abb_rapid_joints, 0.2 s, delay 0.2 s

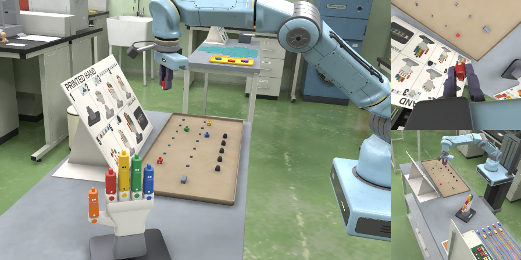R joints -21 49 -33 49 -11 101 99, 708 86 1159, 4 -7 -100, -74 67 -8, 17. Torso joints 582. Base. Camera 458 1094 1430, 14 -92 -37, -98 -18 7
MoveAbsJ [-21.4,49.3,-32.8,49.3,-10.9,101.3,98.5], vmax, fine, tool0;
g_MoveTo 16.7;
Set_torso [581.9];
Set_base [0.0,0.0,0.0];

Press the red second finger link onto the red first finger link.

MoveAbsJ [-26.4,52.7,-38.1,40.9,-11.5,109.6,118.5], vmax, fine, tool0;
g_MoveTo 0.0;
